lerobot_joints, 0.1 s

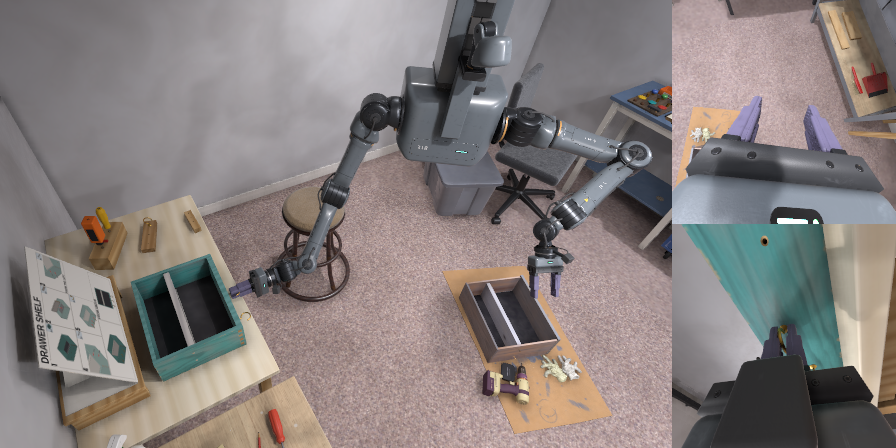R joints 10 19 1 41 48 12 142, 479 -676 955, 58 -82 0, 16 11 -98, 12. L joints 81 79 -109 130 -39 -50 -48, 451 362 1116, 63 13 -77, 21 -98 0, 60. Torso joints 785. Base. Camera 1296 -296 2222, -69 -3 -72, -10 99 5
{"right_j1.pos": 10.0, "right_j2.pos": 19.2, "right_j3.pos": 0.8, "right_j4.pos": 40.6, "right_j5.pos": 48.1, "right_j6.pos": 11.7, "right_j7.pos": 142.2, "right_grip.pos": 12, "left_j1.pos": 81.5, "left_j2.pos": 79.3, "left_j3.pos": -108.5, "left_j4.pos": 129.7, "left_j5.pos": -39.3, "left_j6.pos": -49.7, "left_j7.pos": -48.4, "left_grip.pos": 64, "t1.pos": 784.7, "forward.pos": 0.0, "left.pos": 0.0, "turn_left.pos": 0.0}

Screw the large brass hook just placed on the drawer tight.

{"right_j1.pos": 10.2, "right_j2.pos": 18.8, "right_j3.pos": 1.4, "right_j4.pos": 40.4, "right_j5.pos": 48.2, "right_j6.pos": 11.9, "right_j7.pos": 143.0, "right_grip.pos": 9, "left_j1.pos": 81.5, "left_j2.pos": 79.3, "left_j3.pos": -108.6, "left_j4.pos": 129.7, "left_j5.pos": -39.3, "left_j6.pos": -49.7, "left_j7.pos": -48.4, "left_grip.pos": 64, "t1.pos": 784.6, "forward.pos": 0.0, "left.pos": -0.2, "turn_left.pos": 0.0}
